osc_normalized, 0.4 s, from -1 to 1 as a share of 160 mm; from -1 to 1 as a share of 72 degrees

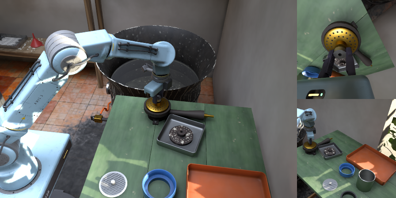R 561 304 97, 0 -1 -100, 50 86 0, 29. Camera 613 -446 759, -10 73 -67, 99 13 0

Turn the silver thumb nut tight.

[0.038, -0.061, -0.001, -0.001, -0.002, -0.664, 0.99]
